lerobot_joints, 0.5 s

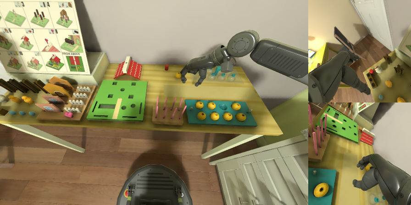R joints 105 51 -92 97 106 -56 -20, 543 -158 868, -1 0 -100, 45 89 0, 42, tips 15 18 124, 24 76 126, 6 76 126, -10 40 66, -21 39 60. L joints 121 84 -91 74 51 -96 67, 418 723 956, 0 0 -100, -8 -100 0, 96, tips 15 12 123, 21 -106 124, 4 -106 125, -13 -107 122, -28 -104 102. Torso joints 169. Base. Camera 165 4 1237, 57 2 -82, 2 -100 0
{"right_j1.pos": 105.4, "right_j2.pos": 50.7, "right_j3.pos": -92.1, "right_j4.pos": 96.9, "right_j5.pos": 105.6, "right_j6.pos": -56.1, "right_j7.pos": -20.4, "right_grip.pos": 44, "right_thumb_x.pos": 15.2, "right_thumb_y.pos": 18.1, "right_thumb_z.pos": 124.5, "right_index_x.pos": 23.9, "right_index_y.pos": 75.5, "right_index_z.pos": 125.6, "right_middle_x.pos": 6.4, "right_middle_y.pos": 75.5, "right_middle_z.pos": 125.5, "right_ring_x.pos": -9.8, "right_ring_y.pos": 40.4, "right_ring_z.pos": 65.8, "right_little_x.pos": -21.4, "right_little_y.pos": 39.1, "right_little_z.pos": 59.5, "left_j1.pos": 120.8, "left_j2.pos": 84.0, "left_j3.pos": -91.1, "left_j4.pos": 74.1, "left_j5.pos": 50.9, "left_j6.pos": -96.0, "left_j7.pos": 66.9, "left_grip.pos": 100, "left_thumb_x.pos": 15.1, "left_thumb_y.pos": 12.0, "left_thumb_z.pos": 123.1, "left_index_x.pos": 21.1, "left_index_y.pos": -105.7, "left_index_z.pos": 124.2, "left_middle_x.pos": 4.0, "left_middle_y.pos": -106.2, "left_middle_z.pos": 125.3, "left_ring_x.pos": -12.5, "left_ring_y.pos": -106.9, "left_ring_z.pos": 121.6, "left_little_x.pos": -28.1, "left_little_y.pos": -104.4, "left_little_z.pos": 102.2, "t1.pos": 169.0, "forward.pos": 0.0, "left.pos": 0.0, "turn_left.pos": 0.0}

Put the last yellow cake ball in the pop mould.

{"right_j1.pos": 102.1, "right_j2.pos": 31.9, "right_j3.pos": -88.9, "right_j4.pos": 66.6, "right_j5.pos": 111.1, "right_j6.pos": -60.7, "right_j7.pos": -36.1, "right_grip.pos": 44, "right_thumb_x.pos": 15.3, "right_thumb_y.pos": 17.8, "right_thumb_z.pos": 124.5, "right_index_x.pos": 23.9, "right_index_y.pos": 75.6, "right_index_z.pos": 125.6, "right_middle_x.pos": 6.3, "right_middle_y.pos": 75.6, "right_middle_z.pos": 125.5, "right_ring_x.pos": -10.0, "right_ring_y.pos": 40.4, "right_ring_z.pos": 65.7, "right_little_x.pos": -20.9, "right_little_y.pos": 38.9, "right_little_z.pos": 59.1, "left_j1.pos": 121.0, "left_j2.pos": 84.2, "left_j3.pos": -91.0, "left_j4.pos": 74.5, "left_j5.pos": 50.9, "left_j6.pos": -96.3, "left_j7.pos": 66.9, "left_grip.pos": 100, "left_thumb_x.pos": 15.1, "left_thumb_y.pos": 12.0, "left_thumb_z.pos": 123.1, "left_index_x.pos": 21.1, "left_index_y.pos": -105.7, "left_index_z.pos": 124.2, "left_middle_x.pos": 4.0, "left_middle_y.pos": -106.2, "left_middle_z.pos": 125.3, "left_ring_x.pos": -12.5, "left_ring_y.pos": -106.9, "left_ring_z.pos": 121.6, "left_little_x.pos": -28.1, "left_little_y.pos": -104.4, "left_little_z.pos": 102.2, "t1.pos": 168.9, "forward.pos": 0.1, "left.pos": 0.2, "turn_left.pos": 0.0}
